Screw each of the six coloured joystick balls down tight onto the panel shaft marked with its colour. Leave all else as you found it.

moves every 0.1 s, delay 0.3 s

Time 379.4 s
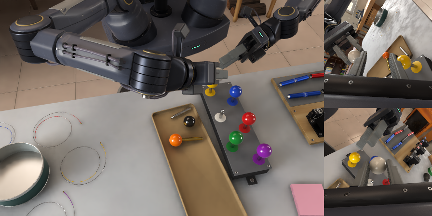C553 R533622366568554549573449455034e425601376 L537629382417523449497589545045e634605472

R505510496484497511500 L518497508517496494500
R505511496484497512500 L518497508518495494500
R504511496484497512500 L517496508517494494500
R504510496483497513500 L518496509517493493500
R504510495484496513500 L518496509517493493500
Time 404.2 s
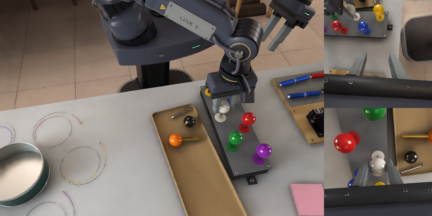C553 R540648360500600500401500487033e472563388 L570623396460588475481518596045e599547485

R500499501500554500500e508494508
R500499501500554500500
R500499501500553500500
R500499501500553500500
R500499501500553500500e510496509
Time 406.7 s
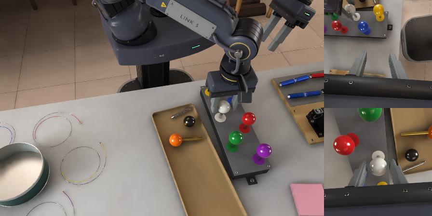C553 R540648360500600500403500474044e472563388 L570623396460588475481518596045e599547485

R500499501500442500500e494513490
R499499501500442500500
R499500500500442500500
R500500501500443500500
R500499501500442500500e496513491
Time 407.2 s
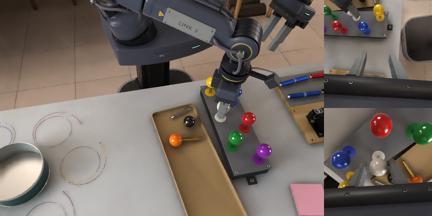C553 R540648360500600500472500404044e468569383 L570623396460588475481518596045e599547485

R499499501500443500500
R499500500500443499500
R499500501500443500500e496513493
R499499501500442500500
R499499500500443500500
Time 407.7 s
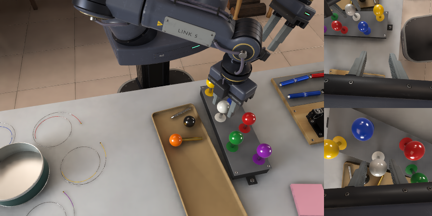C553 R540648360500600500569501428044e466575379 L570623396460588475481518596045e599547485

R500500501500445500460
R500500501500464500460e498509496
R500499501500483499460
R500499500500495499464
R500499501
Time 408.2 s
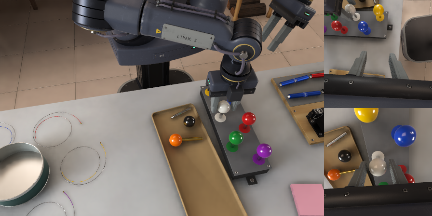C553 R540648360499600500598500520044e464580376 L570623396460588475481518596045e599547485

hold
hold
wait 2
R500499501500522500500
R500499501500544500500
R500499501500554499500e502491504
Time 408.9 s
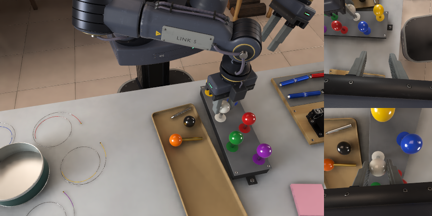C553 R540648360500600500594500535033e464581375 L570623396460588475481518596045e599547485

R500499501499554500500
R500499501499553500500
R500499501500554500500e503492505
R500499501500554499500
R500499501500554500500
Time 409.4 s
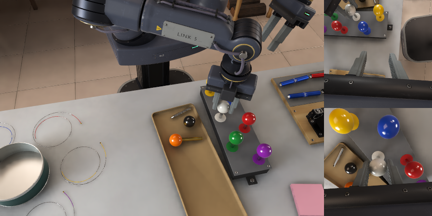C553 R540648360499600500591501459033e465577377 L570623396460588475481518596045e599547485

R500499501500554500500
R499499501499554500500e504491507
R499499501500555500500
R499499501500555500500
R499499501499554500500
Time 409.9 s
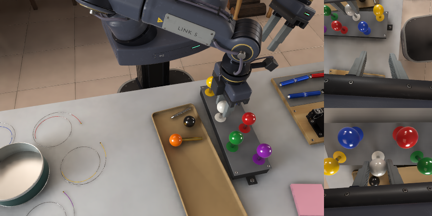C553 R540648360500600500519500402033e467572381 L570623396460588475481518596045e599547485

R499499501500554500500
R499499501500553500500e506492506
R499499501500555500500
R499499501500555500500
R499499501500555500500
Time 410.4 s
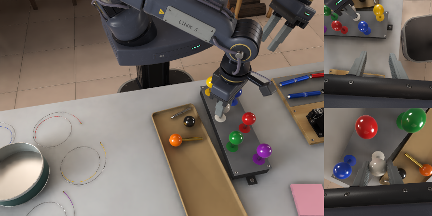C553 R540648360500600500429500429033e469566385 L570623396460588475481518596045e599547485

R500499502500555500500e508493508
R500499502500554500500
R500499502500555500500
R500499501500554500500
R500499501500553500500e509495508
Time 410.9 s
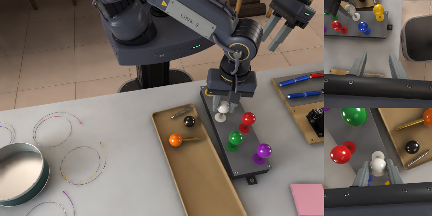C553 R540648360500600500402500520033e473562390 L570623396460588475481518596045e599547485

R500499501500554500500
R500499501500554500500
R500499501500554500500
R500499501500554500500e510496508
R500499501500551500511
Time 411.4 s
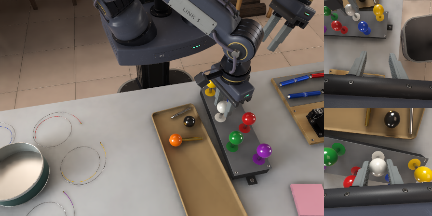C553 R540648360500600500461500592033e477558395 L570623396460588475481518596045e599547485

R500499501500532500500
R500499501500512500500e506498505
hold
hold
R499499500500500500500
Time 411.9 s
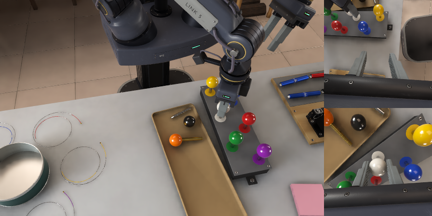C553 R540648360500600500535500594033e482555399 L570623396460588475481518596045e599547485

R499499500500496500500
R499499500500477500500
R499500501500456500500
R499500501500445500500
R499500501500442500500
